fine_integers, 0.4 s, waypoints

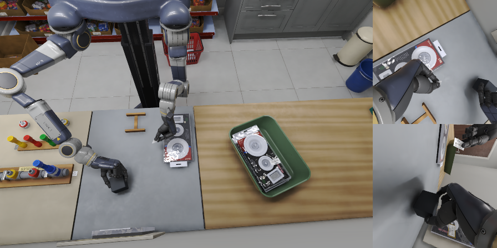R 624 -66 57, 78 26 -57, -31 95 0, 36, tips 19 11 124, 17 79 125, 6 45 63, -10 43 55, -22 42 51. L 452 109 106, 36 -69 -63, -23 -72 66, 0, tips 15 -41 125, 17 -51 125, 6 -44 64, -10 -42 57, -22 -41 52. Base. Camera 809 203 951, -45 4 -89, 5 100 2
62416,-6551,5705,-3455,21616,1858,3607,1874,1108,12445,1681,7937,12543,629,4494,6251,-1016,4343,5547,-2207,4205,5065,45213,10948,10640,23064,-945,5526,0,1501,-4097,12501,1683,-5137,12549,620,-4444,6430,-1027,-4234,5741,-2179,-4145,5212,0,0,0

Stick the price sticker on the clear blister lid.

67526,-9703,6040,-512,21774,291,2097,1580,4708,11545,1921,4551,11595,631,4498,6247,-1047,4287,5566,-2169,4204,5066,38069,15503,9407,23329,2701,6739,0,1656,-5183,12171,1751,-4653,12368,618,-4445,6420,-1038,-4259,5736,-2144,-4145,5200,2,-8,-2
